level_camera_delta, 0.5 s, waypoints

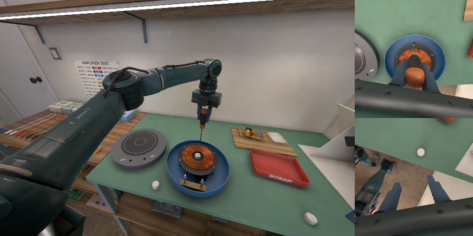R 410 310 116, 1 100 -1, 95 0 32, 56. L 117 273 458, -1 100 0, 86 1 -51, 29. Base. Camera 485, 0 51 86, 100 0 0

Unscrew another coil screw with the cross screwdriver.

R500500500 L502503499501364500471 B500500500
